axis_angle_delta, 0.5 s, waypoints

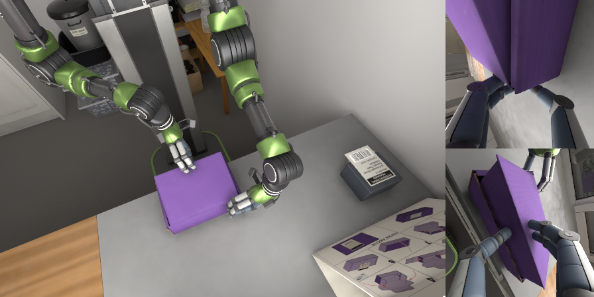R 382 0 123, 71 14 -69, 70 -25 67, 30, tips 0 -22 145, 12 21 146, -12 28 147. L 551 76 45, -7 -78 -62, 5 61 -79, 12, tips 0 15 145, 12 -14 147, -12 -15 147. Base. Camera 780 5 753, -54 15 -83, 38 92 -8

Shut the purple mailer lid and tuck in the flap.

right position: -0.6 0.2 -0.3; rotation: 0.25 0.96 -0.11 10.8; gripper: 3.1; thumb: 0.0 -0.1 0.0; index: 0.0 0.1 0.0; middle: 0.0 0.1 0.0
left position: 0.0 0.0 0.0; gripper: 1.3; thumb: 0.0 0.0 0.0; index: 0.0 0.0 0.0; middle: 0.0 -0.1 0.0
